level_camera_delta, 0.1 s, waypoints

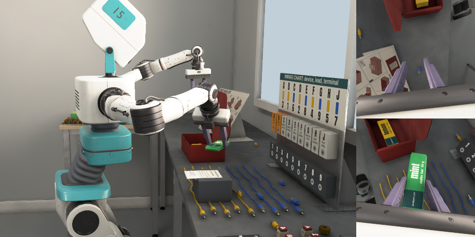R 153 315 1321, 22 81 54, 92 0 -38, 51. L 113 212 1880, 5 100 4, -99 5 -14, 45. Base. Camera 444, 0 16 99, 100 -1 0

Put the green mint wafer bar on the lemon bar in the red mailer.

R481497554500484501497 L500500500500500501500 B500500500
